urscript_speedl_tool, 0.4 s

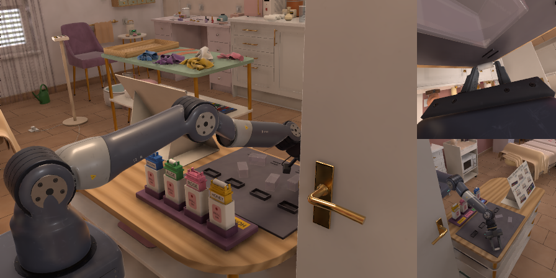R 363 615 1144, 73 68 6, -9 1 100, 39. Base. Camera 647, -2 38 93, 100 5 0

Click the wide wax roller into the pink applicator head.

speedl(in_tool([0.048, -0.018, -0.167, -0.10, 0.40, -0.10]), a=5)
rq_move(175)
set_base([0.000, 0.000, 0.000])
